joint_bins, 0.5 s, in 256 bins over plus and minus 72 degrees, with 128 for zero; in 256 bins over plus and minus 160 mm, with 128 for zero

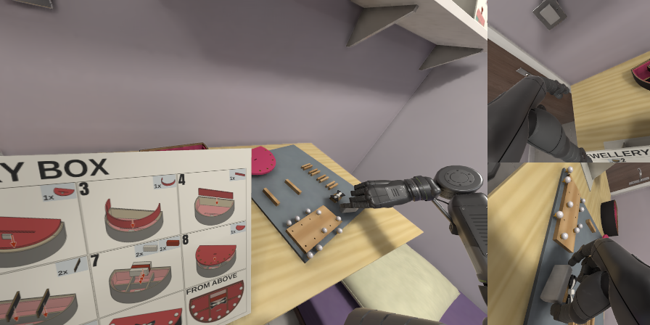R joints 132 130 -84 96 120 -95 -103, 239 -612 45, 46 -20 -87, 39 92 0, 43, tips 15 8 124, 15 88 126, 6 44 74, -10 40 66, -21 39 60. L joints 150 18 -67 69 86 -114 52, 510 84 405, 0 0 -100, -100 0 0, 96, tips 15 12 123, 23 -106 124, 6 -106 125, -10 -40 66, -21 -39 60. Torso joints 98. Base. Head -38 22. Camera 225 -60 393, 57 -57 -58, -59 -78 19

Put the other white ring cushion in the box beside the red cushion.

128 128 128 128 128 128 128 57 129 135 128 128 122 128 128 128 124 128 128 124 128 128 126 128 128 128 128 128 128 128 255 128 128 128 128 128 128 128 128 128 128 128 128 128 128 128 128 128 128 128 128 128
